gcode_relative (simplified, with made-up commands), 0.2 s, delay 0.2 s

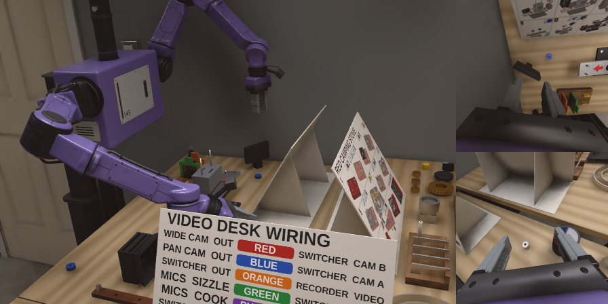R 626 -286 138, 66 50 -57, 60 -80 -1, 84. L 430 339 252, 0 0 -100, -29 -96 0, 39. Base. Camera 986 -1230 755, -38 85 -37, 92 38 -8

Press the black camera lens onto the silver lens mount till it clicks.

T1 G91 G1 X3.8 Y-11.9 Z-9.3 A0.7 B-3.6 C-15.8 S83.8
